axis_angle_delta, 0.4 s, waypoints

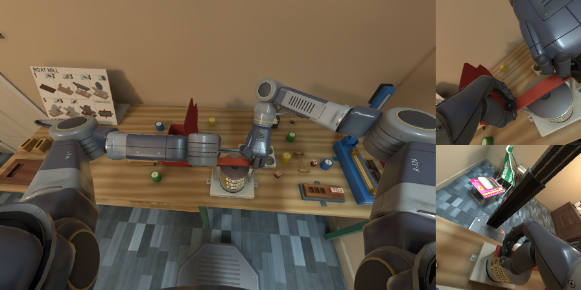R 428 -112 210, 1 0 -100, -99 17 -1, 22, tips 15 26 124, 24 63 125, 6 63 125, -10 41 65, -21 39 59. L 429 43 210, 0 1 -100, -100 0 0, 20, tips 16 -29 124, 24 -63 125, 6 -64 125, -10 -40 64, -21 -39 58. Base. Camera 108 6 711, 60 5 -80, 8 -100 0

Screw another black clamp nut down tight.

right position: 0.0 0.0 0.0; rotation: 0.01 0.01 -1.00 44.5; gripper: 0.6; thumb: 0.3 2.2 -0.6; index: -0.2 -1.0 -0.3; middle: -0.1 -1.2 -0.5; ring: 0.0 0.0 -0.4; little: 0.1 0.1 -0.4
left position: 0.1 0.1 0.0; rotation: -0.01 0.00 -1.00 44.7; gripper: 0.4; thumb: 0.2 -2.9 -1.1; index: -0.2 1.3 -0.5; middle: -0.1 1.3 -0.6; ring: 0.0 0.0 -0.4; little: 0.1 -0.1 -0.4
base: 0.0 0.0 0.0
